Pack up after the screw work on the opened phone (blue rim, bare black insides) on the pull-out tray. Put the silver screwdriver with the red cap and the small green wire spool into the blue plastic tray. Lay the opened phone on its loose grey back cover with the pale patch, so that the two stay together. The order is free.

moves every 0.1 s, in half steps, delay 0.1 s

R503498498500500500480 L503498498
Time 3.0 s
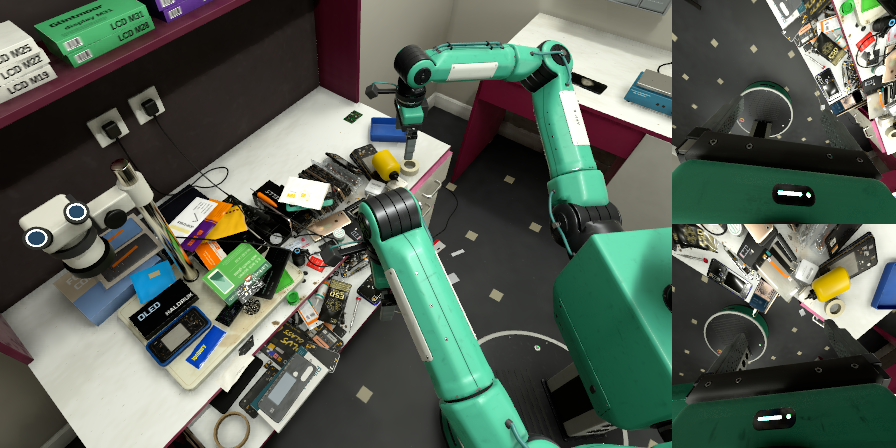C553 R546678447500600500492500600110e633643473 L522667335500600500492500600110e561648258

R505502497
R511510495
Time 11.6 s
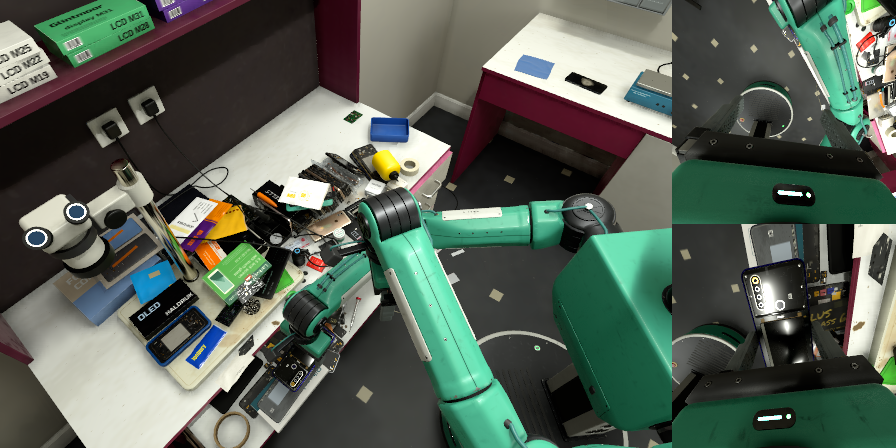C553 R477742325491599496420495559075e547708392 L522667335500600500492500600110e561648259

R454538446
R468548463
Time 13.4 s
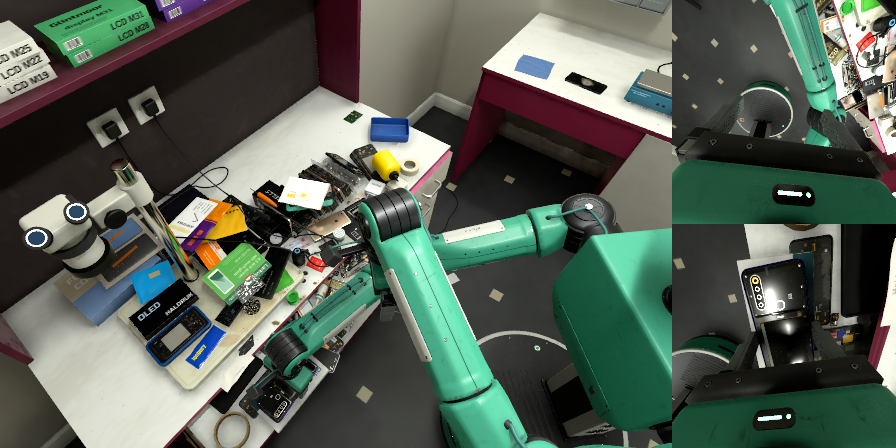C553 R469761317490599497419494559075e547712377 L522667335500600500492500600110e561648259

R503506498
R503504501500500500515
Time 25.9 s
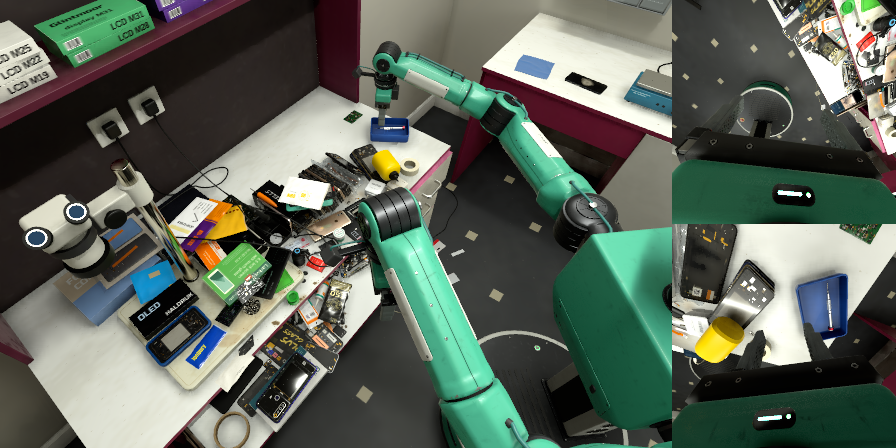C553 R537713512500600501519499598054e621685480 L522667335500600500492500600110e561648258

R455484398497510499500
R455488398497512499500
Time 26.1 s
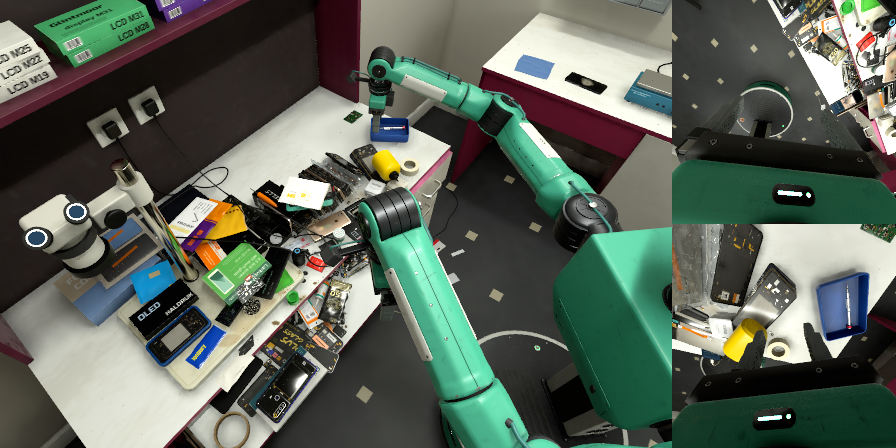C553 R532711501500600500523500597054e618685480 L522667335500600500492500600110e561648258

R455492398500510500500
R456496402500510500500
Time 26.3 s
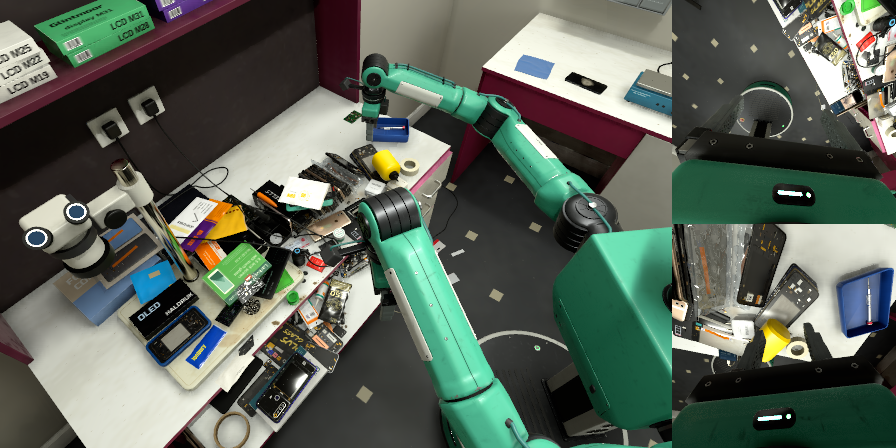C553 R527711490500600501527499596054e614686479 L522667335500600500492500600110e561648258

R451498403498510501500
R450500401498510501500e446504481
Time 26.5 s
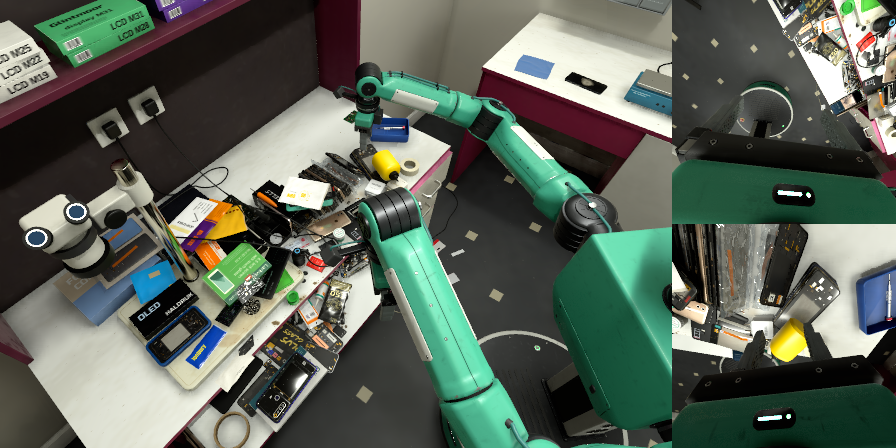C553 R521711479500600500531500595054e609687477 L522667335500600500492500600110e561648258

R454498399500510500500e444502477
R458496401500510500500e444506475
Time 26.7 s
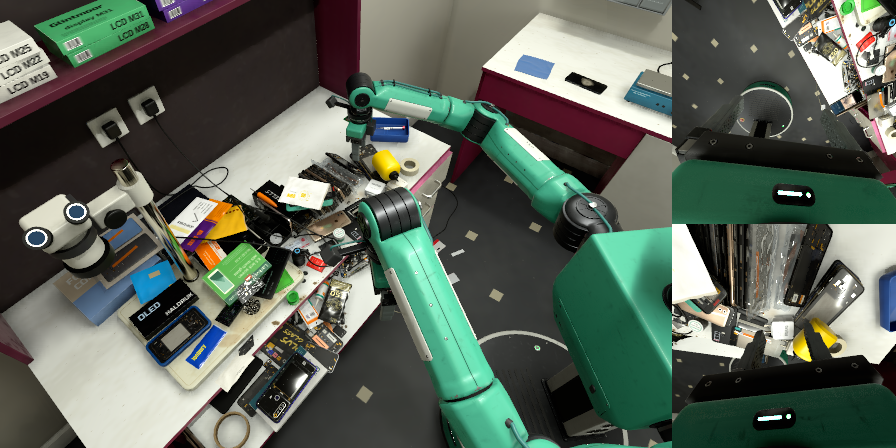C553 R516711468500600501535499594054e603687475 L522667335500600500492500600110e561647258

R461498399498510501500e441506472
R460500397498510501500
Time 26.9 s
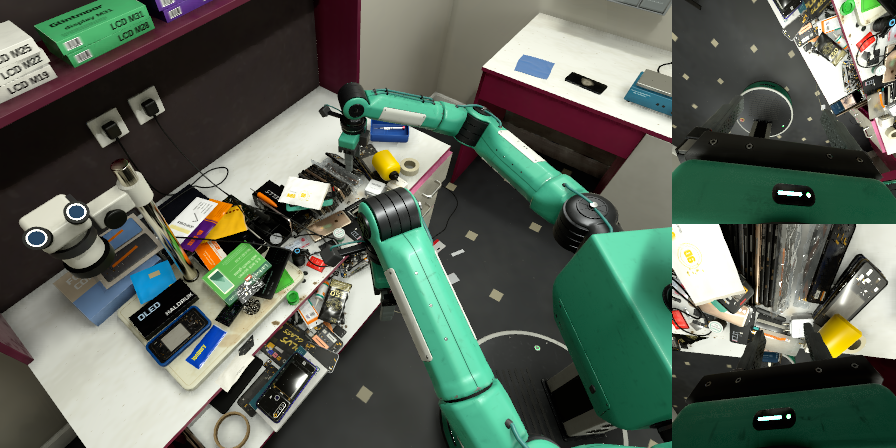C553 R511711457500600500538500592054e598688472 L522667335500600500492500600110e561647258

R460500397500510500500
R459500395500510500500e438496462
